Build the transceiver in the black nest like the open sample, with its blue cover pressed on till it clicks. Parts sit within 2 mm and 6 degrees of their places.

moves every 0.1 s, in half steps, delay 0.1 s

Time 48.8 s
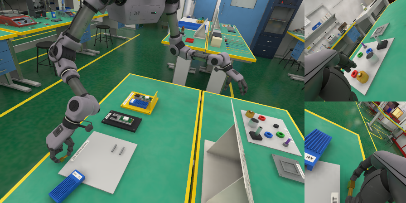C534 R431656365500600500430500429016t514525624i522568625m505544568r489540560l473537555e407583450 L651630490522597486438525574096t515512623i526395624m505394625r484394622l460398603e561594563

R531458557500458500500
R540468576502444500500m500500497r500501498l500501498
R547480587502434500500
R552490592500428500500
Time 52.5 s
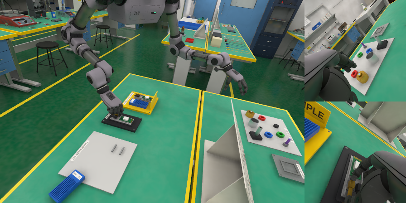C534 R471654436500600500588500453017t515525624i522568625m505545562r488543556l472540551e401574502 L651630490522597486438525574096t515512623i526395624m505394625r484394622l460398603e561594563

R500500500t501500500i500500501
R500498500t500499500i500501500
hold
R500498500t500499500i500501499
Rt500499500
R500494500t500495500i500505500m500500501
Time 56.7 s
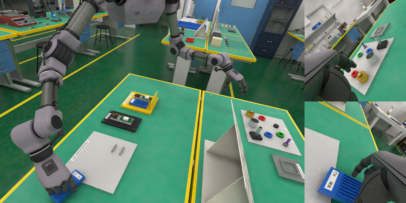C534 R446656334502600505576502435037t515510624i524582625m505544574r489540566l473538559e418571418 L651630490522597486438525574096t515512623i526395624m505394625r484394622l460398603e561594563

hold
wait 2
Rt500503500i500496500
Rt499506500i499493500
Rt500509500i499490500
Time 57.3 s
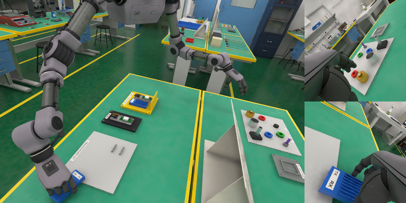C534 R446657334502600505576502435037t515511624i524581625m505544574r489540566l473538559e419571418 L651630490522597486438525574096t515512623i526395624m505394625r484394622l460398603e561594563

Rt500510500i499489500
Rt500498500i500500501
Rt501507499i500493499m500500499r500500499l500500499
Rt502516497i499484496m500500497r500500497l500500497
Rt502523496i498478494
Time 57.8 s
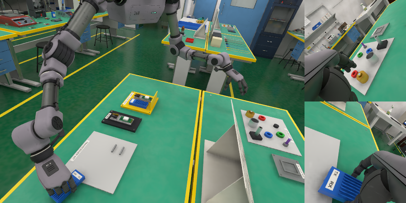C534 R446657334502600505576502435029t515515624i523576626m505544574r489540566l473538559e419571418 L651630490522597486438525574096t515512623i526395624m505394625r484394622l460398603e561594563

R500498500m500500497r500500497
R502492498t502525495i498477494m500500497r500500497l500500498
R502480502500496500500t503524495m500500497l500500498
R503466512500492500500t504524495i498477493m500500497r500500497l500500498
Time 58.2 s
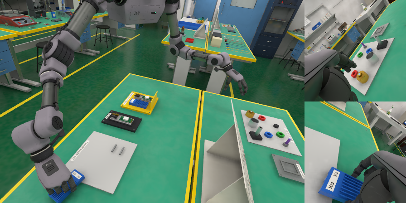C534 R446656334502600505576502435027t513517624i523574626m505544570r489540562l473538556e419571418 L651630490522597486438525574096t515512623i526395624m505394625r484394622l460398603e561594563

R508460531500484500500t505524495m500500497r500501497l500501498
R519460554500472498500
R528468577500460498500m500500497r500501498l500501498
R534480593502450498500
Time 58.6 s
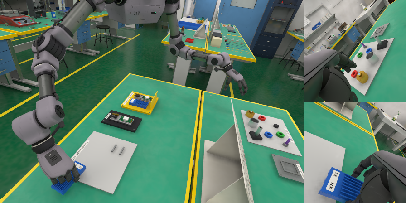C534 R448649340501600505584502445027t513517624i523574625m505544566r488541558l473539553e408567421 L651630490522597486438524574096t515512623i526395624m505394625r484394622l460398603e561594563

R537490600502444498500
R537496600502444498500t505524495m500501498r500501499l500501499
R539500602501444496500
R537500600501446496500
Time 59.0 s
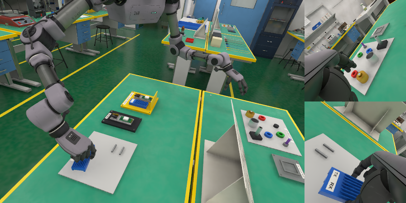C534 R454646358500600505597501475027t513517624i523574625m505544564r488541557l473539552e398561425 L651630490522597486438524574096t515512623i526395624m505394625r484394622l460398603e561594563

R537500600500444498500
R537500602500444498500
R539500604500444498500
R537500602500444498500
